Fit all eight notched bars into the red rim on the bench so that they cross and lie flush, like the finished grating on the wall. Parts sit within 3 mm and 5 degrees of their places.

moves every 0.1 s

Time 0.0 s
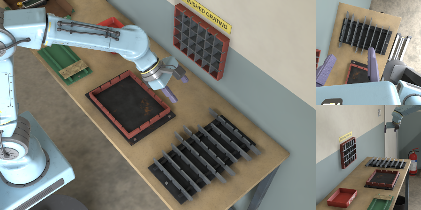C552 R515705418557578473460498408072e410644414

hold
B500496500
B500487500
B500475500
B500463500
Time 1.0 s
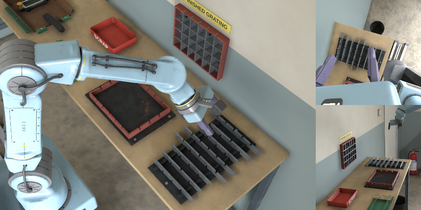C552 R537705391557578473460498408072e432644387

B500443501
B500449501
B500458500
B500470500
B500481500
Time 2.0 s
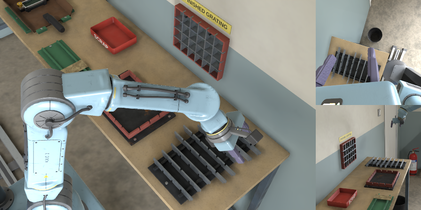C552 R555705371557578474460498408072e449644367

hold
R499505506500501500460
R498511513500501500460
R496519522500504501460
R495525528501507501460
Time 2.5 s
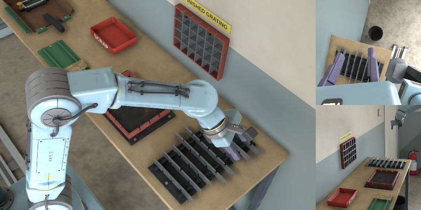C552 R553711377555578471456498410045e452644368

R494532534501508501464
R493536538501509501500
R493538539502510501500
R493539538502510502500
R493540536501510502500
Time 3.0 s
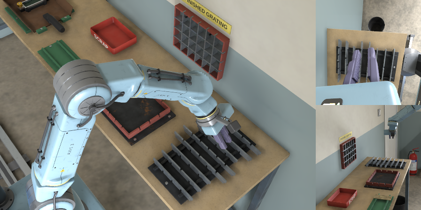C552 R550731397548581465441499419016e464649378

R493541536501510501500
R494542534502510501500
R494544532502510501500
R494546529501510501500
R495546526501509501500
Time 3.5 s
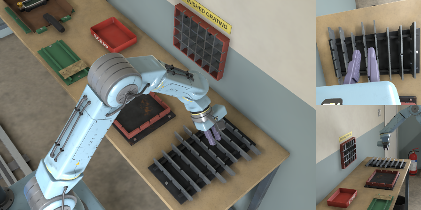C552 R546756415539582458427500432016e478660394

R496542519502507501500
R497537512501504501500
R498526506
R500518504
R500511501
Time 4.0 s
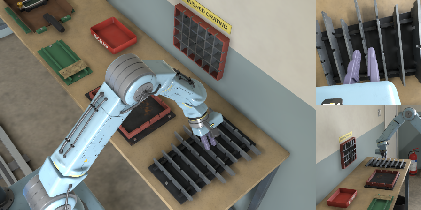C552 R546771420535583457423500436016e486669404

R500506500
hold
hold
hold
R501505503
R501511507500501500500
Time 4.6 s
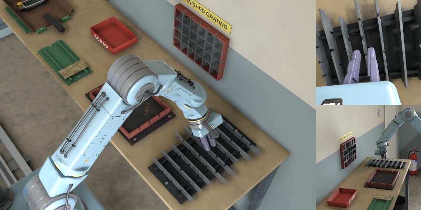C552 R546774421536583457423500436016e487671405

R501516507
R501516504
R501514502
R501511502501500499500
R501507501
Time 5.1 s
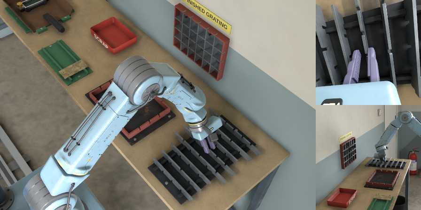C552 R546781423536583458423501436016e490676408

R500504500500500500500
hold
hold
hold
R500500500500500500484
hold
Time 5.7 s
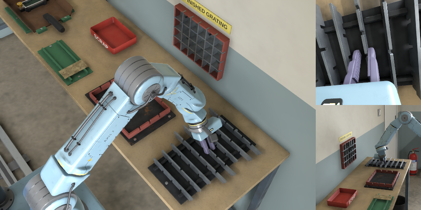C552 R546782423536583458423501436012e491676409

hold
hold
hold
hold
R500496500e501498496
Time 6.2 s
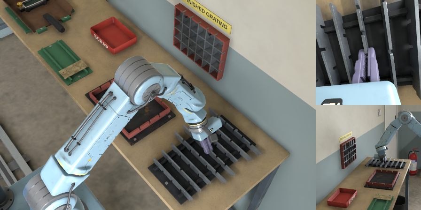C552 R546782423536583458423501436004e491676409

R500489500
R499478501
R496468503
R486467508
R471474517
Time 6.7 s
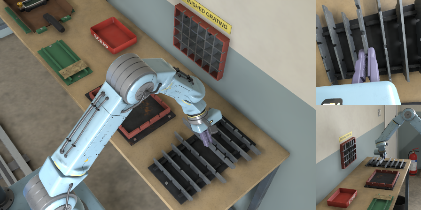C552 R544769424536583458423501436004e485669405

R460484524
R455493526
R454498526
R454499527
R454499527
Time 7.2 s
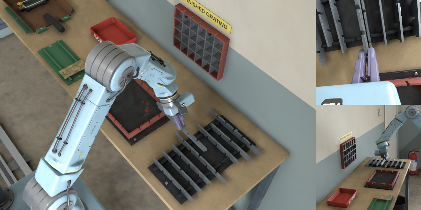C552 R520765438536583458423501436004e473665410

R454500527
R453500527
R454500527
R455499526e486503514
R455499526
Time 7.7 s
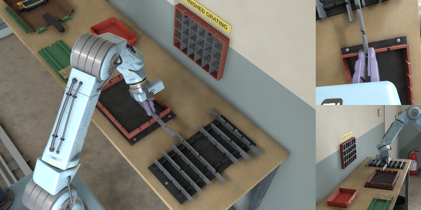C552 R497765451536583458423501436004e463665418

R455501526500499500500
R454503527
R459506524
R466508520
R475511514
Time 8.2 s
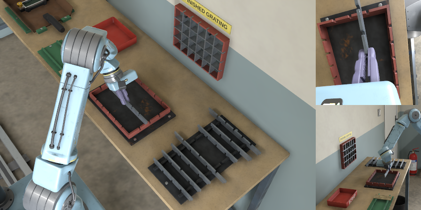C552 R472768465536583458423501436004e455669428

R485511509
R494510504
R498506501
R499503500
R500501500
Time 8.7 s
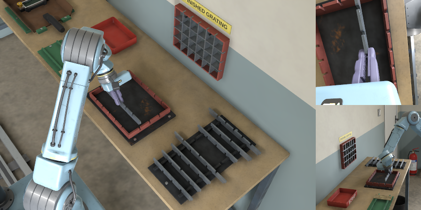C552 R467772468536583458423501436004e454672432

hold
hold
hold
R500501500
R499503500
R498505500
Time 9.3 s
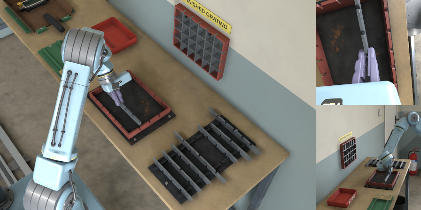C552 R467773468536583458423501436004e454673432

R498505500
R499504500
R500504500
R500505500
R500505500
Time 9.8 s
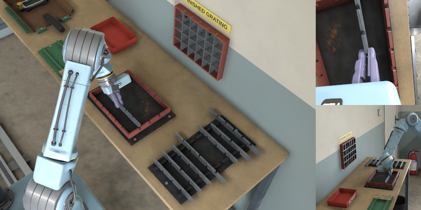C552 R467776468536583458423501436004e454674434

R500505500
R500505500
R500505500
R500505500
R500504500
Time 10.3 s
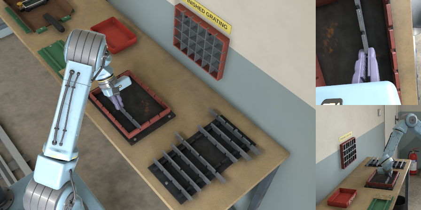C552 R467779468536583458423501436004e454676435

R500504500
R500505500
R500504500
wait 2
R500500499500500500510
hold
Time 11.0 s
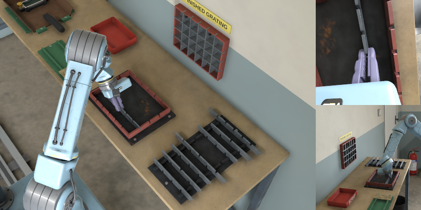C552 R467781468536583458423501436004e455677436

R500500500
hold
hold
hold
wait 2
R500499500
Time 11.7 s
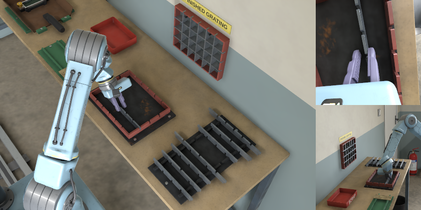C552 R467781468536583458423501436016e455677436

R499495499
R499488498
R501479498
R507472498
R523474495
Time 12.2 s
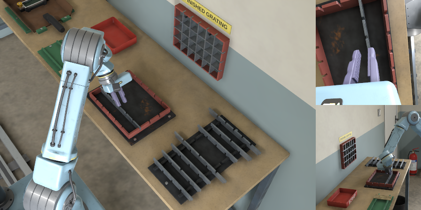C552 R469771467536584458423501436016e454672432

R540481491
R551489488499501500500
R553496486
R553499487499500499500
R554500487
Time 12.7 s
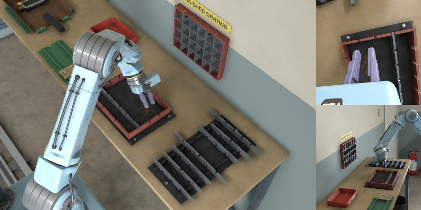C552 R494767461536583457423500436016e463670425

R553500487
R553500486e525506490
R554500486
R553500487499499499500
R553500487
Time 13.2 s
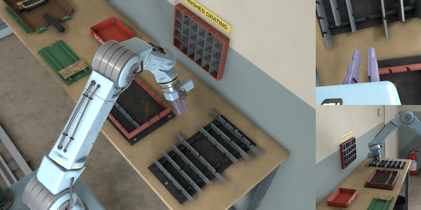C552 R523767454537582456423500436016e476673420

R554501487
R554500487
R553500487
R552502487
R551504487499500499500
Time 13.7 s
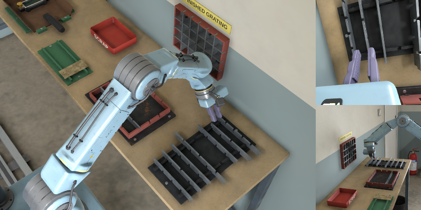C552 R553767447537582456423500436016e489682417

R544506489
R535509492
R524511495
R514511497
R506508499
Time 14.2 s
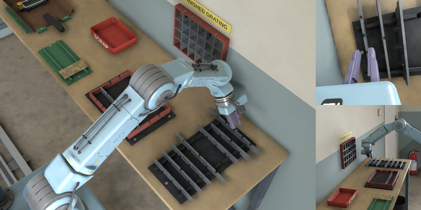C552 R570772442537581455423500436016e498691417

R501505499
R500503500
R500501500
hold
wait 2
R500507501
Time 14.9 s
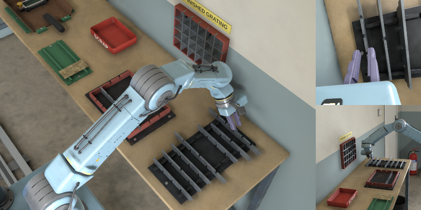C552 R570774442538581455423500436016e499692417

R500514501500500499500
R501517502
R501514501
R501509501
R500505501
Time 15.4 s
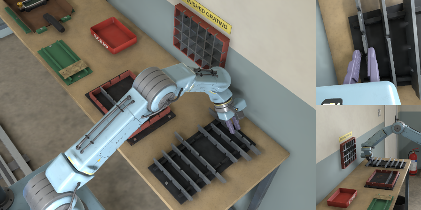C552 R570780443538581455423501436016e500696419

R500502501
hold
hold
R500500500500500500484
hold
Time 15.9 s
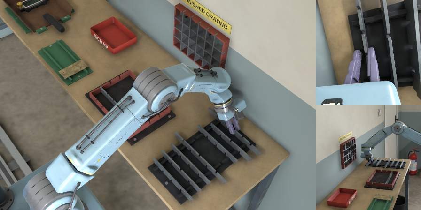C552 R570781443538581455423501436015e500697419

hold
hold
hold
hold
R500499500
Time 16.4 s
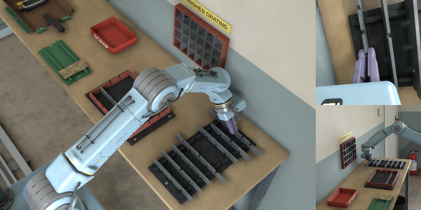C552 R570781443538581455423501436004e500697419

R500492500
R499483500e498491494
R496472502
R490466505
R474471513
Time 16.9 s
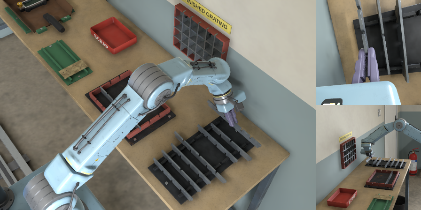C552 R567769445538581455423501436004e498691417

R459481519
R452491522
R450496523
R450499523
R450499523
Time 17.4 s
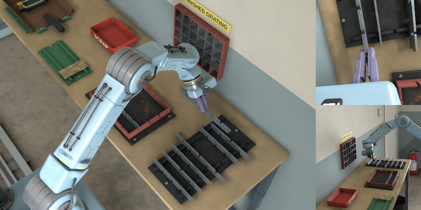C552 R541766457539581455423501436004e484681422

R450499523
R451500523
R451500522500500501500e482496510
R450499523
R451499523
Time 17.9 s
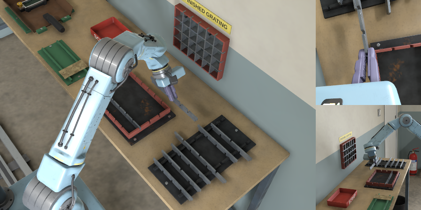C552 R514765469538581455423500436004e472678428

R450500524
R451502522
R453504522
R459508519
R467511515
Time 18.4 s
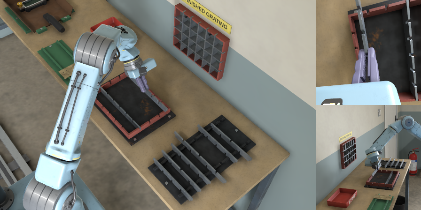C552 R489768480538581455424500436004e460680436

R479513510
R489512506
R496509502
R499505500
hold
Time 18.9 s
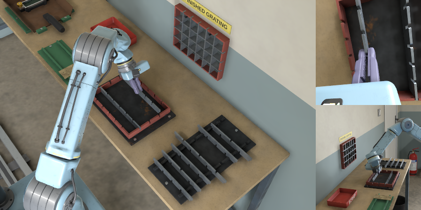C552 R484773482538581455423500436004e458683440

R500500500
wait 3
R500501500
R500502501
R500504500
R499505500
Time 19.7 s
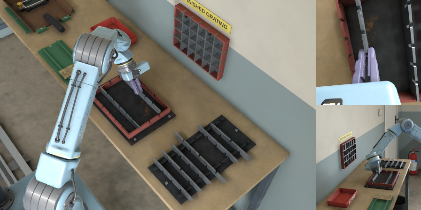C552 R484774483538581455423500436004e458684441

R499505500
R500505500
R500505500
R500505500
R500505500
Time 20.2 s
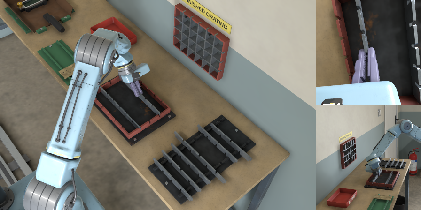C552 R484777482538581455423500436004e459686442

R500504500
R500504500
R500505500
R500505500
R500503500
